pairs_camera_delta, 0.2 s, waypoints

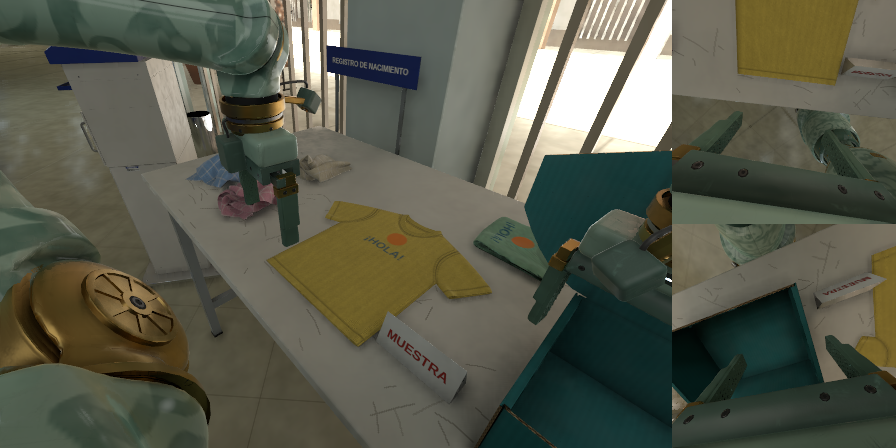R 245 117 283, 0 82 57, -57 -47 67, 110. L -91 -14 429, 0 82 57, 57 47 -67, 110. Base. Head 55 35. Camera 435, 0 -82 -57

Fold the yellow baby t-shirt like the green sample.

R: position x=-1 y=-1 z=+0 rotation rx=+0.0 ry=+0.0 rz=-0.1 | L: position x=-1 y=+0 z=+0 rotation rx=+0.0 ry=+0.0 rz=-0.1 | base forward=+5 left=+64 turn_left=+0.9
